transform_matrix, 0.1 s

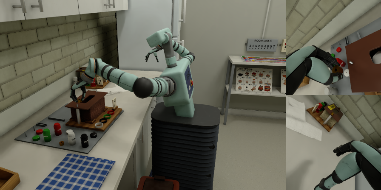R 326 -392 193, 0 0 -100, 100 0 0, 81, tips 13 -10 103, 18 89 104, 3 90 105. L 485 476 181, 0 0 -100, -88 -47 0, 13, tips 13 -26 104, 20 -52 106, 5 -52 105. Base. Camera -150 1392 640, 28 -88 -38, -95 -30 -1
right matrix: 0.000 1.000 -0.003 0.326 1.000 0.000 0.000 -0.392 0.000 -0.003 -1.000 0.193; gripper: 0.081; thumb: 0.013 -0.010 0.103; index: 0.018 0.089 0.104; middle: 0.003 0.090 0.105
left matrix: 0.473 -0.881 -0.002 0.485 -0.881 -0.473 0.004 0.476 -0.004 0.000 -1.000 0.181; gripper: 0.013; thumb: 0.013 -0.026 0.104; index: 0.020 -0.052 0.106; middle: 0.005 -0.052 0.105
base: 0.000 0.000 0.000

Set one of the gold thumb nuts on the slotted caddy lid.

right matrix: 0.000 1.000 -0.003 0.326 1.000 0.000 0.002 -0.392 0.002 -0.003 -1.000 0.193
left matrix: 0.524 -0.852 -0.006 0.493 -0.852 -0.524 0.001 0.425 -0.004 0.005 -1.000 0.181; gripper: 0.000; thumb: 0.015 -0.044 0.098; index: 0.018 -0.042 0.103; middle: 0.005 -0.043 0.101
